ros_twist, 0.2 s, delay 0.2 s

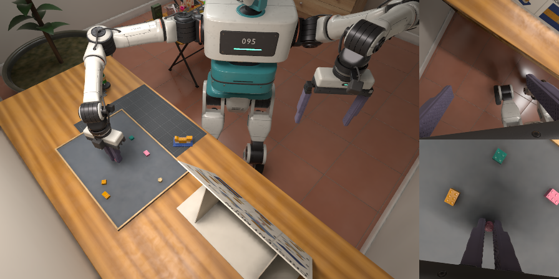R 467 -480 821, 0 0 -100, 28 96 0, 14. L 462 213 1099, 0 0 -100, 0 -100 0, 128. Base. Camera 986 -76 1665, -60 -5 -80, -7 100 0

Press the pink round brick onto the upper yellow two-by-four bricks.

right_twist: {linear: {x: -0.022, y: 0.040, z: 0.062}, angular: {x: 0.00, y: 0.00, z: 0.37}}
right_gripper: {position: 0.000}
left_twist: {linear: {x: 0.000, y: 0.000, z: 0.000}, angular: {x: 0.00, y: 0.00, z: 0.00}}
left_gripper: {position: 0.128}
cmd_vel: {linear: {x: 0.000, y: 0.000}, angular: {z: 0.00}}
